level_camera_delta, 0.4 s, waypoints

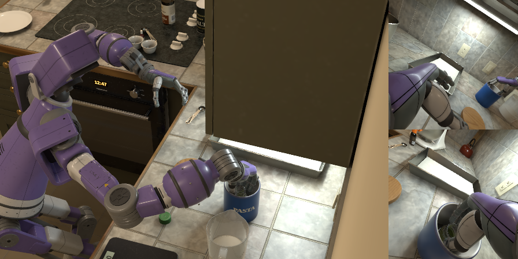R 115 1267 1156, 0 100 0, 60 0 80, 33, tips 15 23 125, 21 72 126, 3 70 125, -13 65 121. L -104 1203 1508, 19 43 -88, -98 0 -21, 80, tips 15 1 125, 21 -94 126, 4 -94 125, -13 -95 122. Camera 1370, -1 66 75, 100 2 0

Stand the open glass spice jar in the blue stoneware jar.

R500492501500500500504t500498500i500500500m500502500r500501500 L500500500500500500501t500500500i500500500m500500500r500500500
